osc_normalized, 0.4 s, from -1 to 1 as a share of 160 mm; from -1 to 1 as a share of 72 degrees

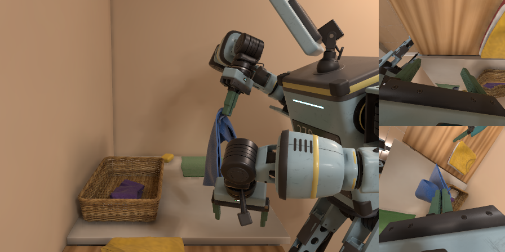R 449 34 1174, 34 15 -93, 76 54 36, 4. L 492 272 954, -25 -44 -86, 87 -48 0, 98. Base. Camera 790 909 1337, -24 -94 -22, -97 24 3

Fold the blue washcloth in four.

[0.000, 0.000, 0.000, 0.000, 0.000, 0.000, 1.00, 0.000, 0.000, 0.000, 0.000, 0.000, 0.000, -0.79, 0.000, 0.000, 0.000]
